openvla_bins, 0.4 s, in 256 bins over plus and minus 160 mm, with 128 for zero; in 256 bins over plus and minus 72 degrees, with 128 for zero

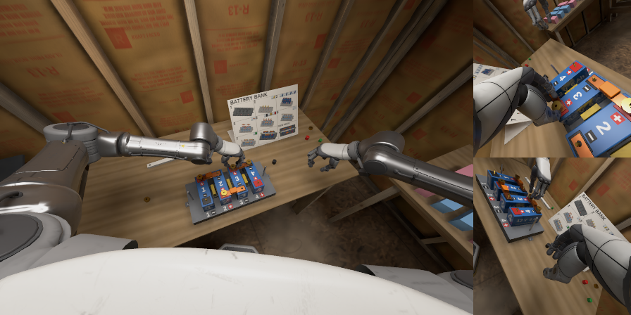R 340 37 664, 0 56 83, -78 -52 35, 29, tips 15 28 134, 26 73 135, 7 73 135, -11 44 71. L -17 33 730, -1 58 81, -97 19 -15, 27, tips 15 -29 134, 26 -72 135, 6 -73 135, -11 -43 71. Base. Head 5 55. Camera 761, 0 -57 -82

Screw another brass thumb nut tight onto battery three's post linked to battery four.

128 128 128 128 128 128 70 128 128 128 128 128 128 128 128 128 128 128 128 128 127 128 129 82 61 68 128 128 128 128 128 128 128 128 128 128 128 128 128 128 128 128 128
